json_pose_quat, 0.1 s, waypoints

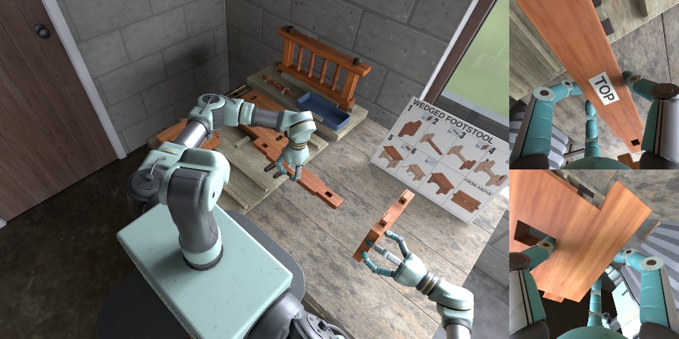R 457 -192 957, 1 100 -8, -100 1 0, 76, tips 0 -65 145, 27 23 145, -31 22 145. L 530 167 907, 0 0 -100, 100 -1 0, 49, tips 0 52 146, 19 -15 143, -15 -16 143. Base. Camera -78 -211 1790, 46 43 -78, 70 -71 2
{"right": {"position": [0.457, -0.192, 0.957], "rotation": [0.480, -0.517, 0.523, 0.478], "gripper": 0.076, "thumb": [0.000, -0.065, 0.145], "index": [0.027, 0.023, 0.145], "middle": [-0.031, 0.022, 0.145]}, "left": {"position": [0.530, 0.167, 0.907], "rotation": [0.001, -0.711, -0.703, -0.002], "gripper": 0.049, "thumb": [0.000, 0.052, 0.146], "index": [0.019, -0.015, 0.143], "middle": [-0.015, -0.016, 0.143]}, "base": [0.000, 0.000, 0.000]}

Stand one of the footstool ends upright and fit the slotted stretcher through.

{"right": {"position": [0.453, -0.194, 0.933], "rotation": [0.478, -0.519, 0.524, 0.477], "gripper": 0.061, "thumb": [0.000, -0.022, 0.139], "index": [0.023, -0.006, 0.138], "middle": [-0.028, -0.004, 0.139]}, "left": {"position": [0.525, 0.142, 0.907], "rotation": [0.002, -0.713, -0.701, 0.001], "gripper": 0.034, "thumb": [0.000, 0.014, 0.136], "index": [0.018, 0.006, 0.138], "middle": [-0.015, 0.010, 0.136]}, "base": [0.000, -0.001, 0.000]}
